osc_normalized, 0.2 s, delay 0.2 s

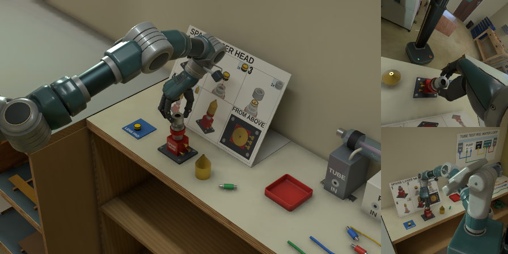R 515 -405 137, 1 0 -100, -57 82 -1, 30, tips 16 24 124, 24 70 125, 6 69 125, -10 43 56, -22 42 51. Base. Camera -966 -790 1222, 78 18 -59, 24 -97 1

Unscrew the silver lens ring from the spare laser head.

[-0.002, 0.000, 0.003, 0.001, 0.003, -0.604, 0.09, -0.003, -0.035, 0.000, -0.004, 0.039, 0.001, 0.000, 0.030, 0.000, 0.001, -0.005, 0.014, -0.004, 0.001, 0.012, 0.000, 0.000, 0.000]
